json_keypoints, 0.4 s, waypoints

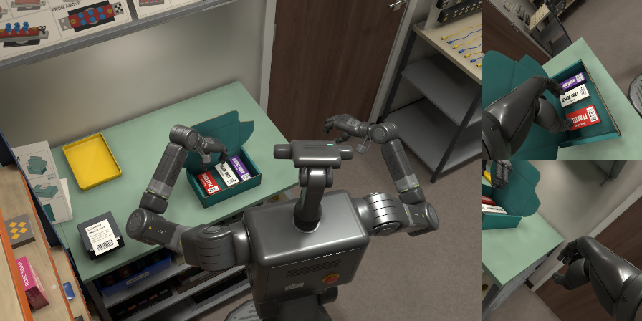R 486 -305 1013, 34 25 -91, 73 54 42, 28, tips 15 26 124, 21 68 125, 4 68 125, -13 69 122, -28 71 109. L 474 141 990, -1 3 -100, -39 92 4, 57, tips 15 -11 125, 24 -82 125, 6 -83 125, -10 -40 66, -21 -39 60. Base. Camera -581 327 2360, 60 -16 -78, -24 -97 2
{"right": {"points": [445.3, -334.8, 1121.8, 468.4, -317.3, 1002.9, 503.3, -291.7, 1023.0], "thumb": [15.1, 25.5, 124.0], "index": [20.7, 68.3, 125.1], "middle": [3.9, 68.3, 125.3], "ring": [-12.5, 68.6, 121.5], "little": [-27.6, 70.6, 109.3]}, "left": {"points": [475.7, 136.4, 1110.2, 459.1, 175.7, 991.7, 489.1, 105.3, 988.9], "thumb": [14.5, -10.8, 124.7], "index": [23.9, -81.9, 125.4], "middle": [6.3, -82.7, 125.3], "ring": [-9.7, -39.9, 65.9], "little": [-21.1, -38.6, 59.9]}, "base": [0.0, 0.0, 0.000]}

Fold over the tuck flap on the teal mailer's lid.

{"right": {"points": [446.0, -335.3, 1121.3, 468.9, -317.9, 1002.4, 503.8, -292.2, 1022.5], "thumb": [15.3, 25.5, 124.1], "index": [20.6, 68.3, 125.1], "middle": [3.9, 68.5, 125.4], "ring": [-12.5, 68.1, 121.5], "little": [-27.6, 71.3, 109.3]}, "left": {"points": [482.2, 107.4, 1110.4, 468.5, 148.0, 991.9, 493.4, 75.3, 989.0], "index": [23.8, -81.7, 125.3], "middle": [6.3, -82.7, 125.2], "ring": [-9.8, -39.9, 65.5], "little": [-20.9, -38.6, 59.8]}, "base": [2.5, -5.5, 0.064]}
